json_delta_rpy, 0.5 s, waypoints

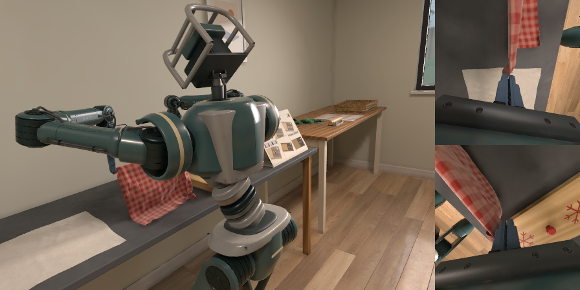R 430 -129 1018, 0 0 -100, 92 -39 0, 2. L 430 183 1015, 0 0 -100, -96 27 0, 2. Base. Camera -569 630 1336, 68 -69 -25, -73 -68 -8

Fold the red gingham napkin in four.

{"right": {"position": {"x": 52.1, "y": 0.8, "z": -55.7}, "rotation": {"roll": 0.1, "pitch": -0.2, "yaw": -1.1}, "grip": 0.05}, "left": {"position": {"x": 52.3, "y": 0.8, "z": -54.8}, "rotation": {"roll": 0.1, "pitch": 0.0, "yaw": -2.0}, "grip": 0.00}, "base": {"forward": 0.1, "left": 0.0, "turn_left": 0.0}}
